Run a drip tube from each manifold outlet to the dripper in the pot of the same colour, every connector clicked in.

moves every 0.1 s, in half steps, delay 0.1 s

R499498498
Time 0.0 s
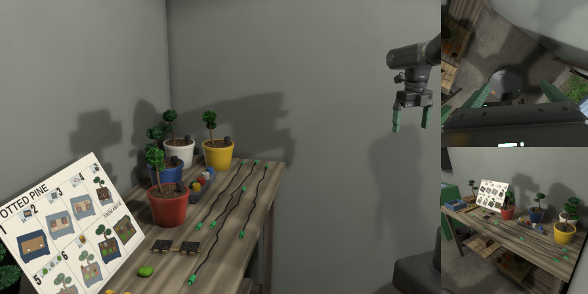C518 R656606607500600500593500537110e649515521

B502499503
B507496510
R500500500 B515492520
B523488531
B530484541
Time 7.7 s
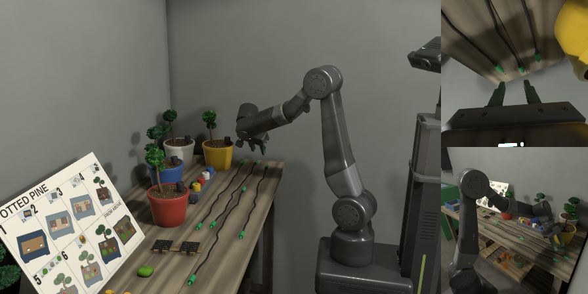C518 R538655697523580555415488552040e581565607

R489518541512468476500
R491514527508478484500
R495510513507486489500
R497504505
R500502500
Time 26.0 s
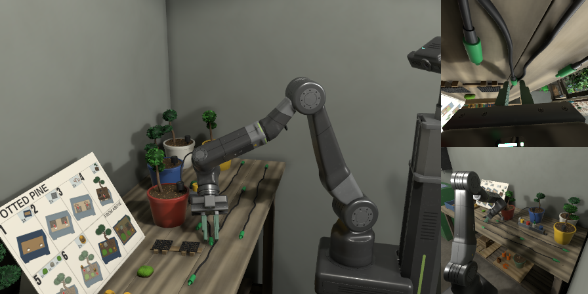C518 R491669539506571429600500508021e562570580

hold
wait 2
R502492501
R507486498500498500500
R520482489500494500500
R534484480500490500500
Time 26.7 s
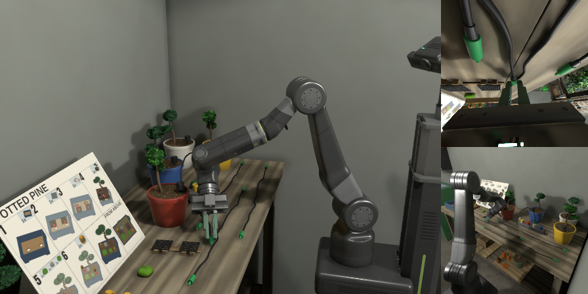C518 R491667539506571429600500509012e563570580

R547492471500486500500
R554498467500484500500
R547508471500486500500
R532514481500490500500
R517516490
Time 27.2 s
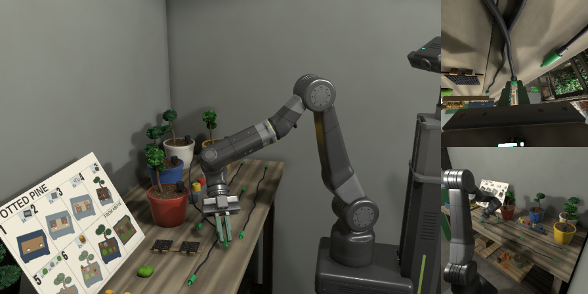C518 R502666531514571431598500521012e569568577

R507512498500500500512
hold
R501502502500500500500
hold
hold
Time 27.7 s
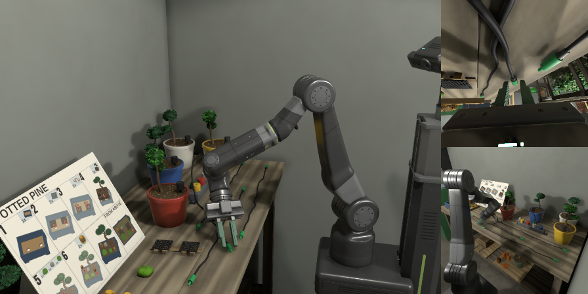C518 R504669530516571431597500522024e568568577

hold
hold
R502490501
R502480501500500500510
R501466504
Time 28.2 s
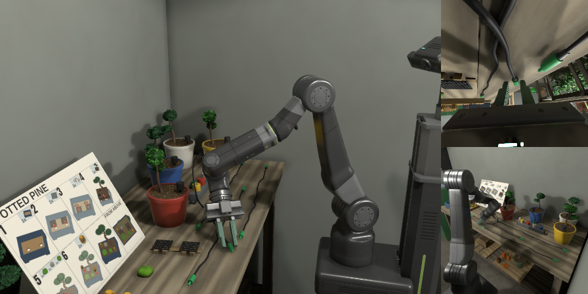C518 R504669530516571431597500522024e568568577

R500456506500500500516
R500458508
R500470506
R499484504
R501494502
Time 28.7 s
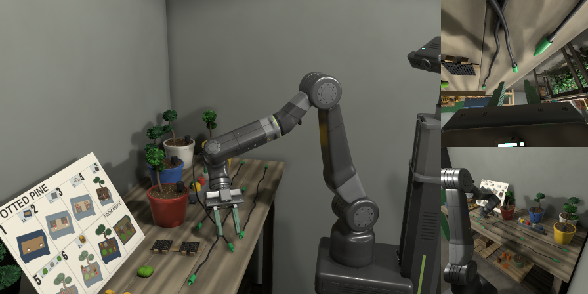C518 R504659531516571431597500522040e573566578

hold
hold
hold
hold
hold
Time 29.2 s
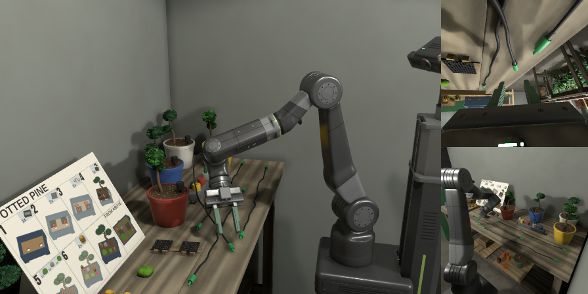C518 R504659532516571431597500523040e573566578

R504510501500498500494
R503520503500494500485
R505532503500492500500
R505538503498492499493
R506538502
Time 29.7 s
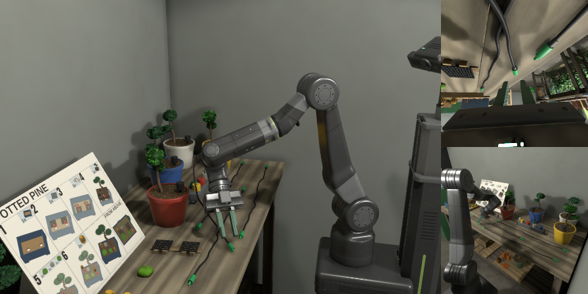C518 R505663532518571432597500526025e570567578

R504528501500498500500
R504518501
R502512501
hold
hold
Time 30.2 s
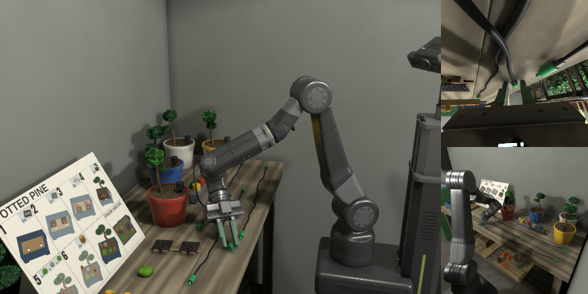C518 R505670532520570432596500528024e566569577

R502500501500500500476
hold
hold
hold
R502500501
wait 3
R501498504502500501500
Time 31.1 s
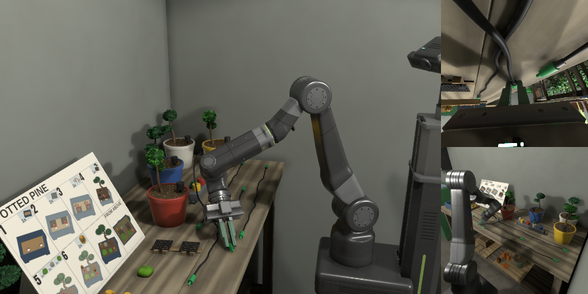C518 R505670532520570432596500528011e566569577

R500492508506502502500
R500484516510502503500
R499474527512502501500
R497464543514502502500
R495458557518502503500
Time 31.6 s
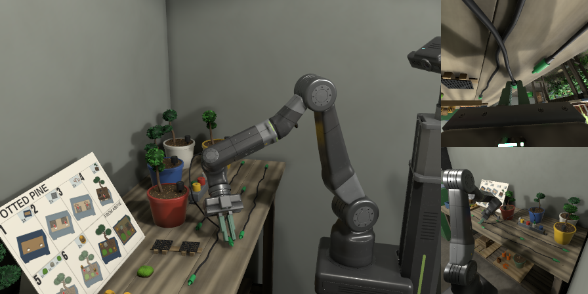C518 R505666537519575437596498527011e569567577

R495452573520502503500
R494446585522504504500
R491446599524504502500
R489448607526504503500
R486452610526504503500
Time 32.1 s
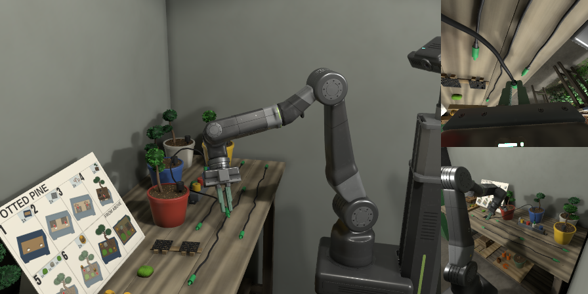C518 R502653559515587453597496523011e578564582

R485454612528504503500
R485460614528502503500
R484462616528502505500
R484464616528504505500
R484466616530504504500
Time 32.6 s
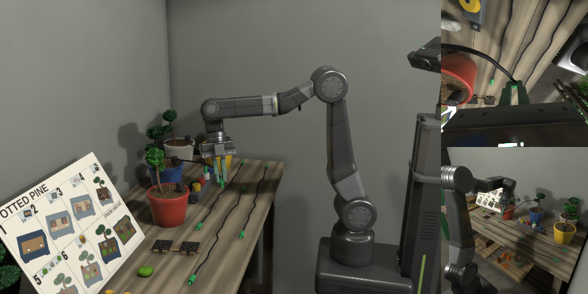C518 R498641590510596475598494519011e581563586

R482466615530502504500
R482466617528502505500
R481466619526504505500
R481466619526504503500
R482466617528502503500
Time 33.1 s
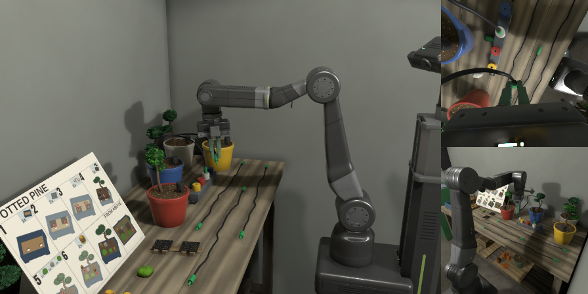C518 R493632621506600500599494514011e577564591

R482468617528502505500
R479468619526504505500
R475470618526504503500
R466470613528504503500
R459472609530504506500
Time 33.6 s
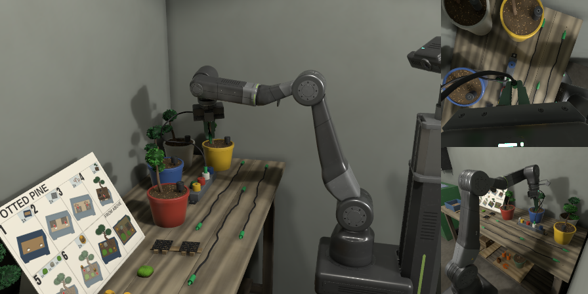C518 R487623653504597523599494509011e569568598

R446478604530502506500
R435486599532502504500
R428498593532504504500
R429506589534504505500
R443514584534504505500
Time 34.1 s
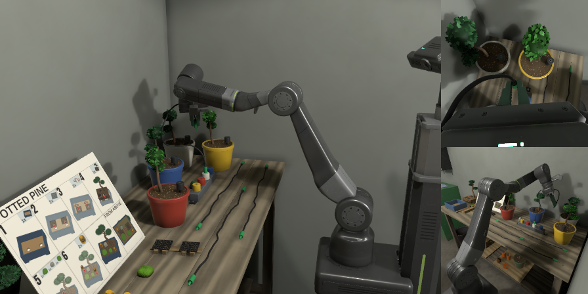C518 R472619680502587549600496503011e552578607

R455520577531502506500
R473520563526502505500
R485518550522502504500
R493512533515502504500
R499506518510500503500
